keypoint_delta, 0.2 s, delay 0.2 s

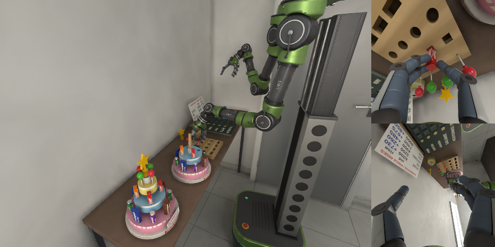R 334 251 1468, -47 79 -40, 65 0 -76, 100, tips 0 -59 146, 12 58 147, -12 58 147. L 59 608 1043, -7 98 20, -95 0 -31, 12, tips 0 16 146, 12 -13 147, -12 -12 147. Base. Camera 1514, -2 42 91, 100 5 0

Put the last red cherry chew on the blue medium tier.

R500500500497500503503500496t500499500i500500500m500500500 L501483500511500503489500496t500490496i500506497m500507497 B500500500
